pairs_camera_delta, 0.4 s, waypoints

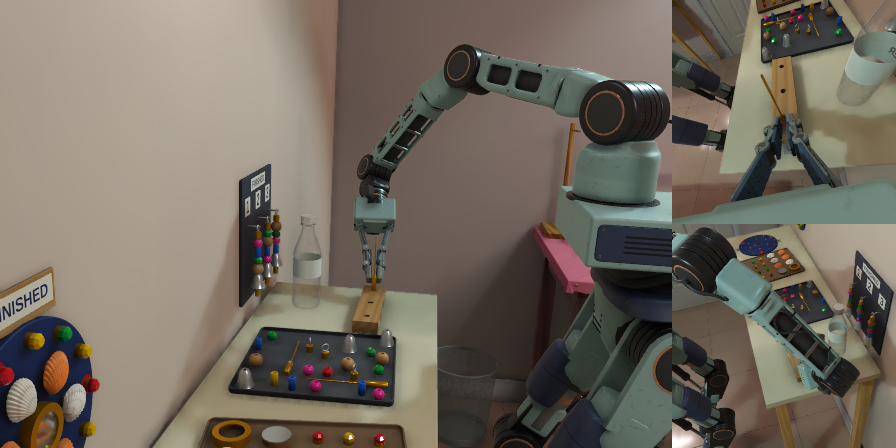R 84 108 1426, -4 85 -53, -100 -4 1, 9. Base. Camera 499, 4 -97 -24

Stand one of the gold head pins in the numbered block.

position x=-1 y=+6 z=+1 rotation rx=+0.1 ry=+0.0 rz=+0.1 grip=-9 | base forward=+0 left=+0 turn_left=+0.0
